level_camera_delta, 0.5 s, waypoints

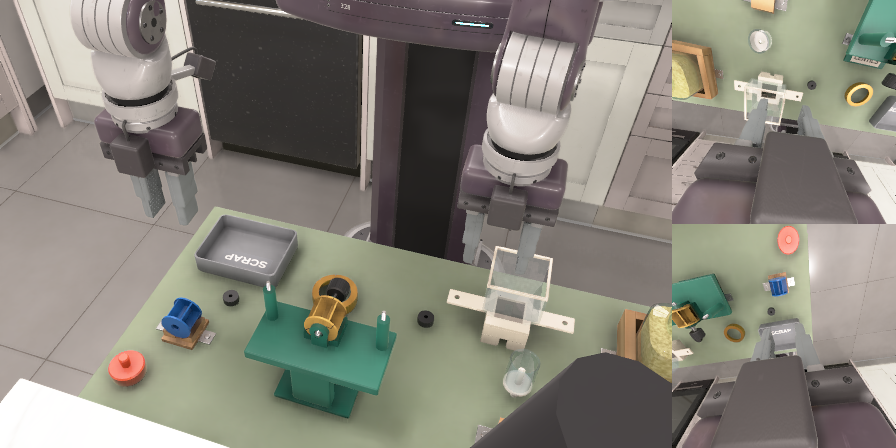R -191 465 524, 0 100 0, -95 0 32, 32. L 170 496 476, 1 100 0, -95 1 32, 45. Base. Camera 647, -1 69 73, 100 1 0

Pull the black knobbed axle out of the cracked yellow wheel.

R500500500 L337511496499501501500 B500500500
